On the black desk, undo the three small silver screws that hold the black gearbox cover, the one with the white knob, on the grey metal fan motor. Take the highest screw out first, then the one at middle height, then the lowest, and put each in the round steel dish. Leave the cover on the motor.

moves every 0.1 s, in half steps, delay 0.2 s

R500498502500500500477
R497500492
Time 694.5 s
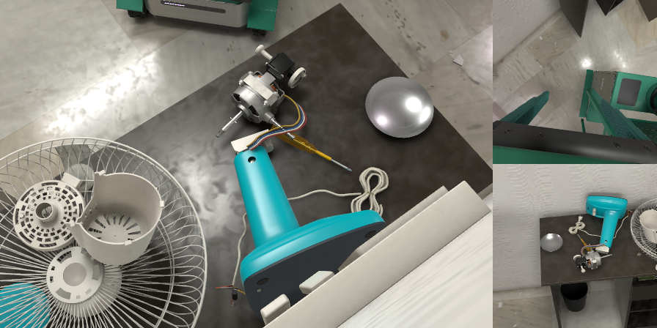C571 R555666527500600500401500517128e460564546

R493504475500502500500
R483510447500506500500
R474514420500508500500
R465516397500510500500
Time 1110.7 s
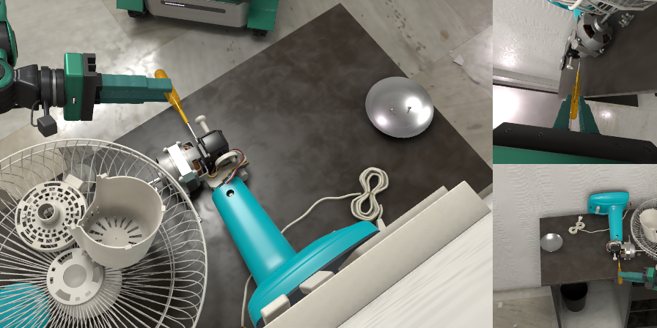C571 R461717362595528516474595485017e382676451

hold
hold
R502496502
hold
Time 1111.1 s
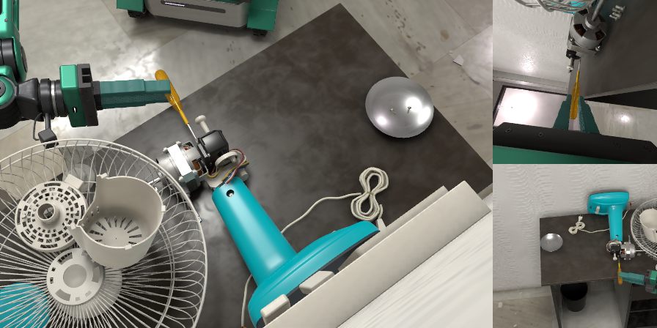C571 R462718362597516517485599492017e383686451

hold
hold
hold
hold
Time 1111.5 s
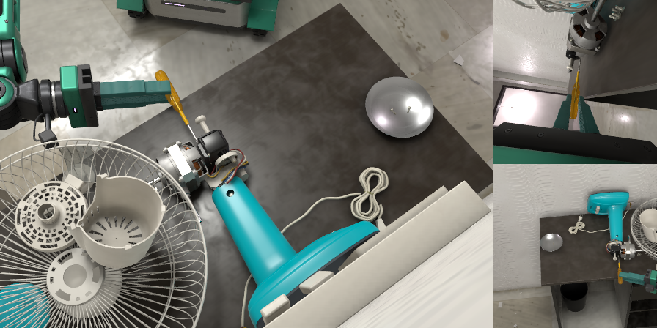C571 R462718362597516517485598492017e384687451

R504496503
R504496501500498500500
R506496499
R508496497
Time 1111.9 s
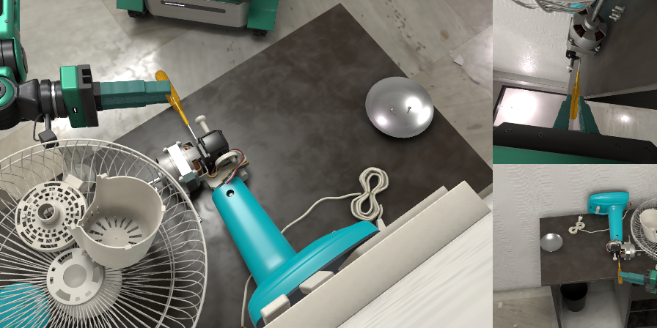C571 R462718361597517517485598492017e384687451

R510496497
hold
hold
R510496503
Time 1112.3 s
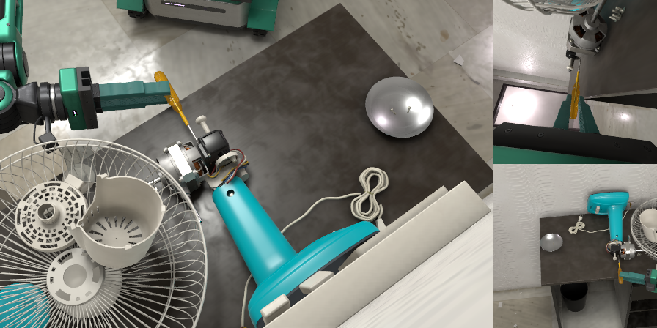C571 R461718361597516519485599492017e386688449

R507496507500504500500
hold
hold
R504496503
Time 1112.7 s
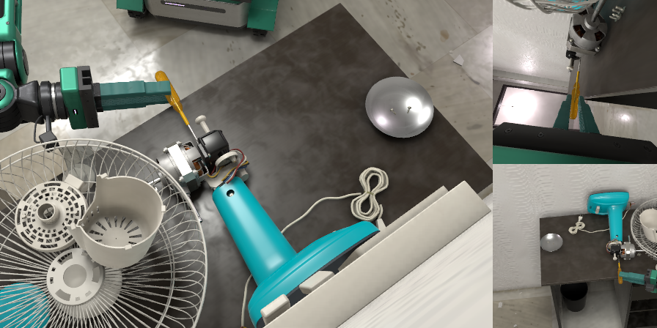C571 R462718361597516518485599492017e385687450

hold
R506496501
R506496499
R506496499
